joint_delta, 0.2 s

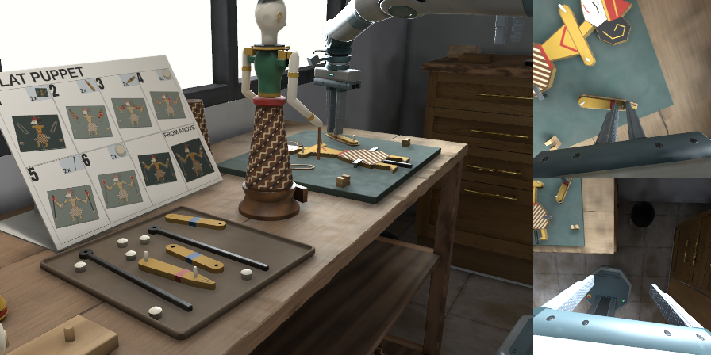R joints 107 33 -79 129 -67 96 -82, 416 -113 286, 0 0 -100, 0 -100 0, 128. L joints 95 19 -116 61 106 -71 120, 761 175 40, 0 0 -100, 99 -14 0, 17. Torso joints 619. Base. Camera -24 1403 365, 61 -73 -31, -76 -64 0

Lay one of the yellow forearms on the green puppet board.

L500500500500500500500506 B500500500
